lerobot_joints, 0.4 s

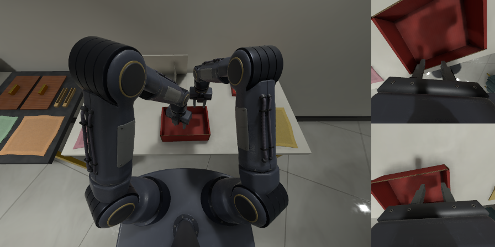R joints -26 55 -18 82 -6 51 23, 531 -76 131, -2 -1 -100, -6 -100 1, 40. L joints -44 46 -22 108 -4 37 6, 402 30 138, 1 0 -100, -42 -91 0, 40. Torso joints 561. Base. Head 0 60. Camera 40 0 777, 50 0 -87, 0 -100 0
{"right_j1.pos": -26.4, "right_j2.pos": 54.9, "right_j3.pos": -18.1, "right_j4.pos": 82.2, "right_j5.pos": -6.1, "right_j6.pos": 50.7, "right_j7.pos": 22.6, "right_grip.pos": 37, "left_j1.pos": -43.7, "left_j2.pos": 45.8, "left_j3.pos": -21.7, "left_j4.pos": 108.4, "left_j5.pos": -4.5, "left_j6.pos": 37.0, "left_j7.pos": 6.0, "left_grip.pos": 37, "t1.pos": 560.5, "forward.pos": 0.0, "left.pos": 0.0, "turn_left.pos": 0.0, "pan.pos": 0.0, "tilt.pos": 59.9}

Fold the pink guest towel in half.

{"right_j1.pos": -16.6, "right_j2.pos": 61.8, "right_j3.pos": -4.2, "right_j4.pos": 63.7, "right_j5.pos": -18.2, "right_j6.pos": 61.1, "right_j7.pos": 42.9, "right_grip.pos": 37, "left_j1.pos": -43.8, "left_j2.pos": 45.7, "left_j3.pos": -21.8, "left_j4.pos": 108.4, "left_j5.pos": -4.5, "left_j6.pos": 37.0, "left_j7.pos": 6.0, "left_grip.pos": 37, "t1.pos": 559.8, "forward.pos": 0.1, "left.pos": 0.2, "turn_left.pos": 0.0, "pan.pos": 0.0, "tilt.pos": 59.8}
